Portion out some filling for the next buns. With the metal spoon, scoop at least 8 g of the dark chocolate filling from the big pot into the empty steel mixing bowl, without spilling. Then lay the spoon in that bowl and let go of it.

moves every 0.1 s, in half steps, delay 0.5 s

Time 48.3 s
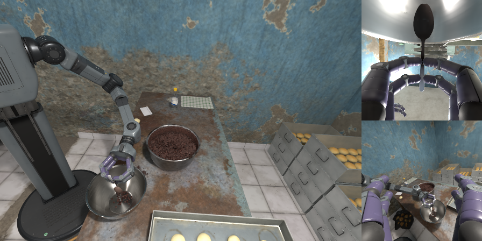C534 R390558310570507571568522430151t522413676i522587676m478587676r478413676e272615315 L442654355489532406599500488001t522511656i522491656m478489656r478513656e397612507

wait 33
L503478497508500500500
L508452498518500499500
L517432501528498496500e575404515
L526430511532494497500e570394512
L548442530531488498500e556392514
L568464552527482499500
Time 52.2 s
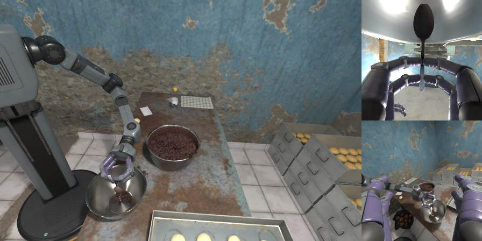C534 R390558310570507571568522430151t522413676i522587676m478587676r478413676e272615315 L442654355488533406599500488001t522511656i522491656m478489656r478513656e397612507

L578484563519478501500
L578496565515476502500
L579502567513476501500
L578502565511476501500
L576504566511476501500
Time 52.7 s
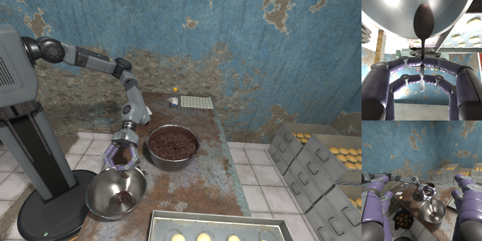C534 R390558310570507571568522430151t522413676i522587676m478587676r478413676e272615315 L451639359496556417600499495001t522511656i522491656m478489656r478513656e414588511

L579504567511476501500
L579504567511476503500
L579504567511476503500
L577504568509476504500
L577506568509476504500
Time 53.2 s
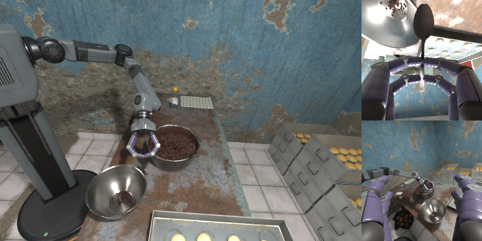C534 R390558310570507571568522430151t522413676i522587676m478587676r478413676e272615315 L473638377513566426598500518001t522511656i522491656m478489656r478513656e416569516

L575510568511476503500
L573518567509478504500
L564536565507480504500
L553556562507484504500
L532576549507490502500
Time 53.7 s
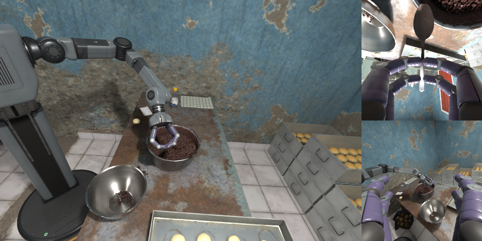C534 R390558310570507571568522430151t522413676i522587676m478587676r478413676e272615315 L498640397528573438591500541001t522511656i522491656m478489656r478513656e416560517

L514590536507496502500
L501594527507498502500
L496588524507500504500
L490576524513500509500
L486564523520500511500
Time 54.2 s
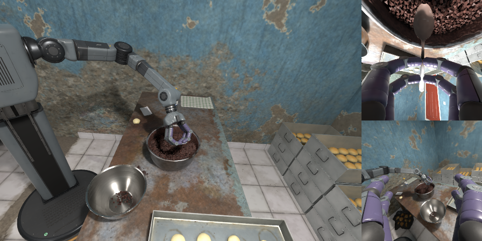C534 R390558310570507571568522430151t522413676i522587676m478587676r478413676e272615315 L514650413534578448584500555001t522511656i522491656m478489656r478513656e417565516

L483546521522500513500
L483530521523500514500
L484516519521500515500
L488506518521498515500
L488500518521498515500
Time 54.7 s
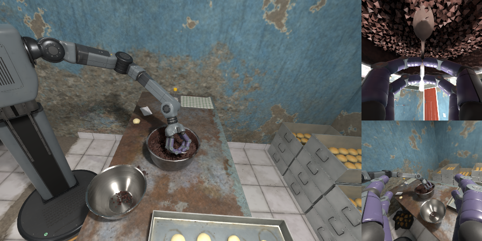C534 R390558310570507571568522430151t522413676i522587676m478587676r478413676e272615315 L513673421529584455583500555001t522511655i522491656m478489656r478513656e416579512

L490490515523500514500
L490474515520502513500
L491452513518500512500
L490438507518500512500
L490430494515500510500
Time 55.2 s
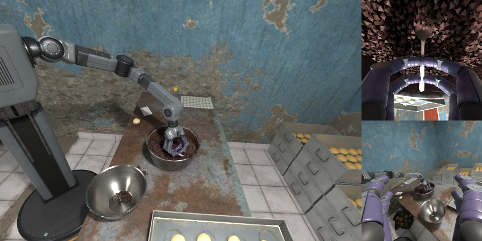C534 R390558310570507571568522430151t522413676i522587676m478587676r478413676e272615315 L509680427518595473583500556001t522511656i522491656m478490656r478513656e419582507

L491442484518500512500
L492460479521500515500
L492476479521500515500
L493482483516500512500
L495488489510500506500
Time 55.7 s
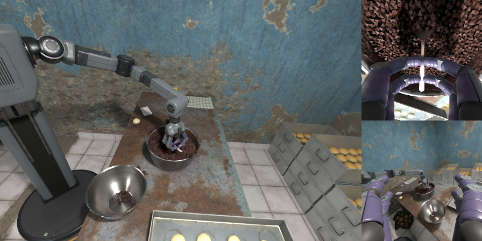C534 R390558310570507571568522430151t522413676i522587676m478587676r478413676e272615315 L506669430507599490583500555001t522511656i522491656m478490656r478513656e422580504

hold
hold
hold
hold
hold
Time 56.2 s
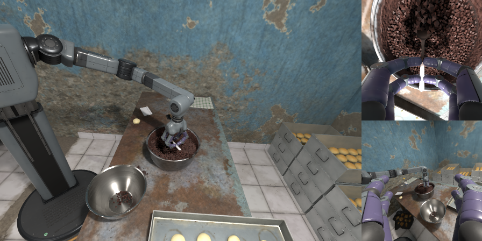C534 R391558310570507571568522430151t522413676i522587676m478587676r478413676e272615315 L504661427496600506583500556001t522511656i522491656m478490656r478513656e426582493

hold
hold
hold
hold
hold
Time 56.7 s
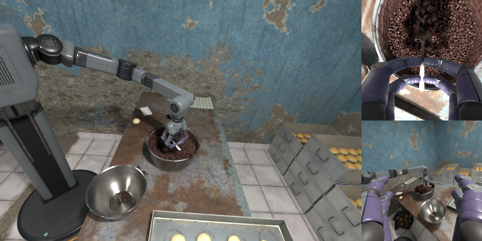C534 R391558310570507571568522430151t522413676i522587676m478587676r478413676e272615315 L503661427496600507583499556001t522511656i522491656m478490656r478513656e427582492

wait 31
L488498480501506502500
L474498458501510502500
L463498442500512500500
L457498435499514498500
L450498425500516500500
L446498417500518500500
L443498414500520500500
